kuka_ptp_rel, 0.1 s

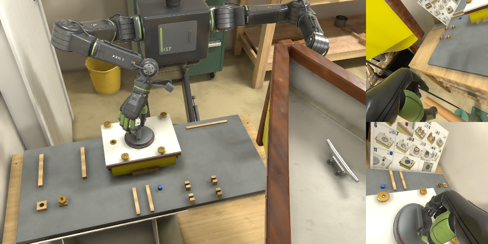R joints 123 43 -123 122 74 -89 123, 451 -234 169, 0 0 -100, 67 -74 0, 32, tips 15 23 124, 21 70 125, 4 70 125, -12 71 122, -28 73 109. L joints 117 79 -112 98 108 -59 -21, 476 378 192, 1 -1 -100, -80 60 -1, 22, tips 15 -21 124, 15 -73 125, 7 -43 74, -10 -40 66, -21 -39 60. Torso joints 375. Base. Camera 1373 -308 1095, -69 18 -70, 25 97 1

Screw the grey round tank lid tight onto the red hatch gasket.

R: PTP_REL {A1 1.40, A2 4.43, A3 -1.57, A4 1.70, A5 -2.71, A6 7.30, A7 -11.53}
R: GRIP(31.9)
L: PTP_REL {A1 -0.08, A2 0.01, A3 -0.03, A4 -0.04, A5 0.03, A6 0.09, A7 -0.09}
L: GRIP(21.9)
